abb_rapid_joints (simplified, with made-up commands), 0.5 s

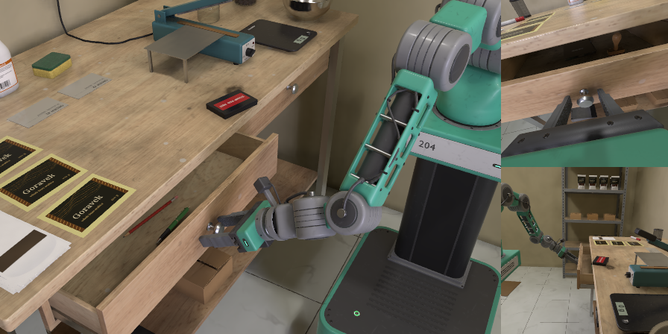R joints 12 52 37 59 56 8 57, 525 -380 44, 0 -84 -54, -100 0 1, 59. Torso joints 530. Camera 1198 91 829, -69 -40 -60, -50 86 1
MoveAbsJ [11.7,52.3,36.8,59.2,56.2,8.3,56.9], v10, fine, tool0;
g_MoveTo 59.4;
Set_torso [530.4];

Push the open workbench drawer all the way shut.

MoveAbsJ [23.8,62.8,30.2,48.4,52.6,2.7,46.0], v300, fine, tool0;
g_MoveTo 59.6;
